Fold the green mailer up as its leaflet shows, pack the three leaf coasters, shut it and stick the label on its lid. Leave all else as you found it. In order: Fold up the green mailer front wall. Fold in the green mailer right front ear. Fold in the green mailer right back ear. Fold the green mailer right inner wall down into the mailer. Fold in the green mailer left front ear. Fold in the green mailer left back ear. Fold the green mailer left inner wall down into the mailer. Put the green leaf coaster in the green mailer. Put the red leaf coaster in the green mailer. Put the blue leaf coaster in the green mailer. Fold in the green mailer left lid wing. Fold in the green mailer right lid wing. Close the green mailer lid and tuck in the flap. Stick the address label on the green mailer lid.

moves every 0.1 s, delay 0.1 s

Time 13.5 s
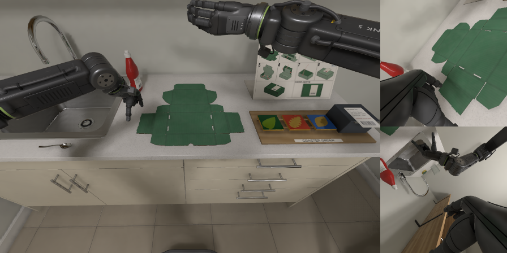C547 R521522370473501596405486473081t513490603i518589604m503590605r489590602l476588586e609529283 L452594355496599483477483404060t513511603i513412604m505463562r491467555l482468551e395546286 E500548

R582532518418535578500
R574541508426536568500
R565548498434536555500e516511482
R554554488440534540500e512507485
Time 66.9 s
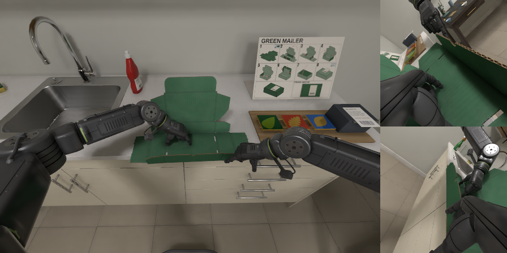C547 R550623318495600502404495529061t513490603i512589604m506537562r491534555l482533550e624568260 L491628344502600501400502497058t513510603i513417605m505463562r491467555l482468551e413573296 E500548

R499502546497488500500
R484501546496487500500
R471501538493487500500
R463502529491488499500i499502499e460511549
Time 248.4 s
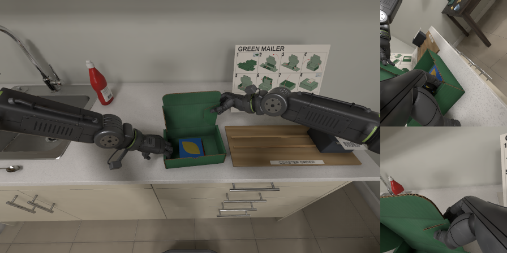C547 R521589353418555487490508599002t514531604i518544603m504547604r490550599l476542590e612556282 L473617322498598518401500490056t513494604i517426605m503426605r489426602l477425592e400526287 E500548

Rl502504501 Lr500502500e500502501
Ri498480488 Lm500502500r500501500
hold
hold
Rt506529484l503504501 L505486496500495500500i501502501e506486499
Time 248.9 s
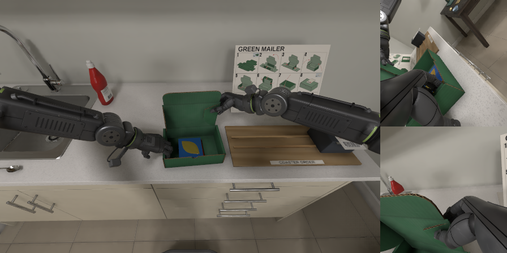C547 R521589353418555488490508599002t514531604i518544603m504547604r490550599l476542590e613556282 L473617322498598518400500490055t513494604i517427605m503427605r489427602l477425592e400526287 E500548

L513473494499489500500e504483496
L530463496498480498500m500501501e499500499
Rt505526487i498481488r500499500l504505501 L545461500497471496500i500499500e500520508
Rt505519492i499484491m500497499r500500501 L553459505497464493500m500499500
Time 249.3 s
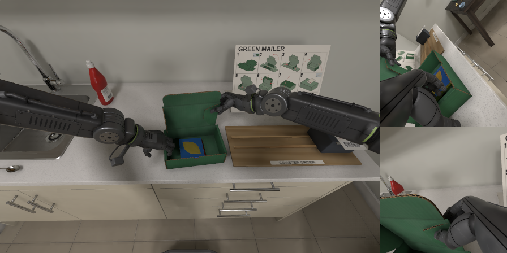C547 R521589353418555488490508599002t513531604i518543603m504548604r490550599l476543590e613556282 L477610321496599516402500480053t513494604i518429606m503428605r489427602l477425592e401522286 E500548

Rl505505501 L554456508498461491500
R500501499t505523490i499482490m500495498r500498500l505505501 L550452508499459489500
R500502498t505527487i500481488m500494497r500497499l506505501 L546448507500459488500
R500502498t506530484i500480487r500496499 L540444507500459489500e541479517
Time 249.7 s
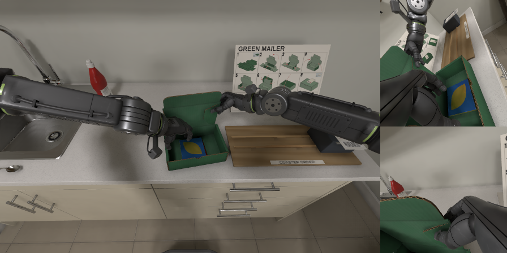C547 R521589353418555487490508599003t512530604i517543603m504548605r490551600l476544591e613556282 L496593324499599511424507436054t513494604i518427605m503427605r489427602l477425592e409527294 E500548

R499503498m500494497l506506501 L536441508501462490500e545468511
R499504499i499480487 L531439513502468492500e544460503
R499506499t506529485l506507501 L528440520503475495500e541462499
R499507499 L524445532503482497500e536471498
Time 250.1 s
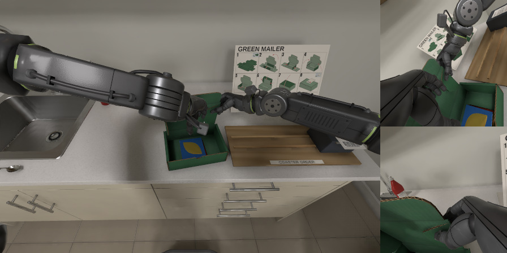C547 R521589353418555488490507599002t512530604i517543602m504547604r490551601l476544590e612556283 L508573328505599513458514410054t513494604i518427605m503427605r489427602l477425592e424515297 E500548

R499508499 L523454543502487498500e534483502
Rt504530485l505508501 L521468555e531496506
L518482563
L513495567501499500500
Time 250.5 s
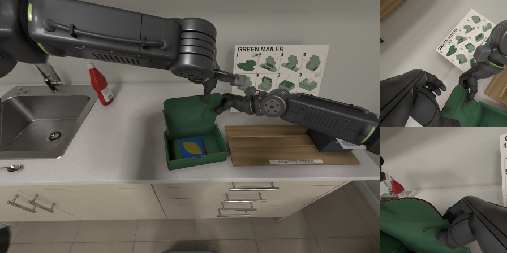C547 R521590354418555488490507599002t513530604i518542602m504547604r490551601l477545590e612557283 L516560341505599516472516405054t513494604i518427605m503427605r489427602l477425592e432511298 E500548

Rl505509501 L508506564
L504519544503500499500r500499500
L501528519505501499500
Rl505510502 L500527493506501499500
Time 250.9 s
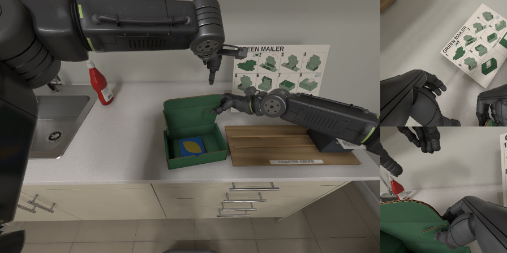C547 R521590354418555488490507599002t512530604i518542602m504547604r490551601l477545590e612556283 L520560361505599516473516405054t513494604i518427605m503427605r489427602l477425592e441517302 E500548

L500520477506500498500
Rt503529485 L501514473506500498500
L501513475506500498500
L501513480505500499500
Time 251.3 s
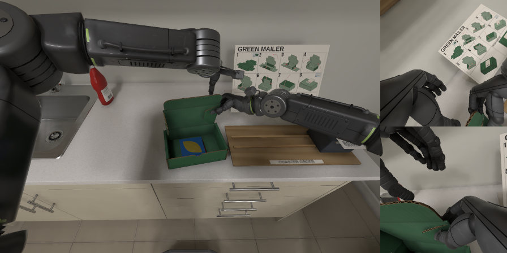C547 R521590354418555488490507599002t512530604i518542602m503548604r490551601l477546590e612556283 L520567357506597523473524407054t513494604i518427605m503427605r489426602l477425592e439519303 E500548

L501515483505500499500t500501500e499499500
L500515487505500499500e501499500
Rt505532484i499484489 L500515489504500498500t501505500e501501501
L500512493503500499500
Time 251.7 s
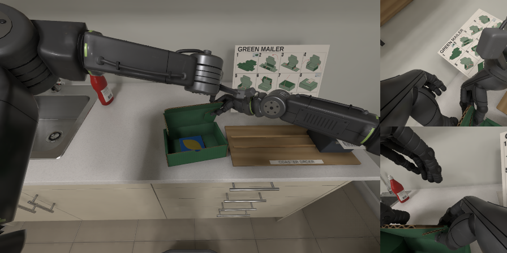C547 R521591353418556488490507599003t509528604i517538601m503548604r490553601l477548591e612557283 L521572351508595530474531409050t512490604i518427605m503427605r489426602l477425592e438519303 E500548

L499507496t501507500
Rt510533484i499487491r500493497l505505500 Lt501508500
Lt501509500
Lt501510500
